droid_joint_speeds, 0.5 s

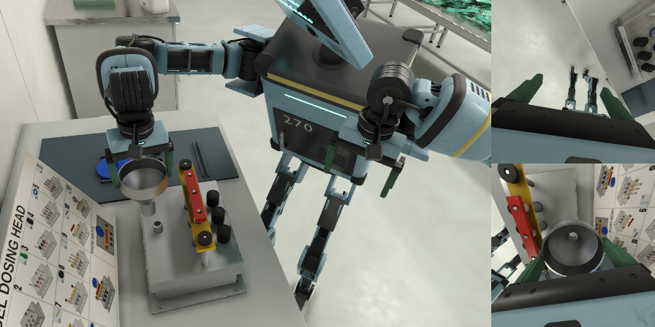R joints 127 38 -83 87 97 -103 -6, 556 -223 1054, 0 1 -100, 82 -57 0, 103. L joints 144 45 -82 122 121 -102 81, 362 176 1122, -1 0 -100, 0 -100 0, 110. Torso joints 403. Base. Camera 964 227 1612, -67 -34 -65, -51 85 8

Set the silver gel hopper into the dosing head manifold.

[-0.04, -0.08, -0.03, 0.03, -0.03, 0.08, 0.09, 0.15, 0.02, 0.00, 0.01, -0.01, 0.01, -0.01, 0.00, 0.00, -0.006, 0.000, 0.000, 0.000]
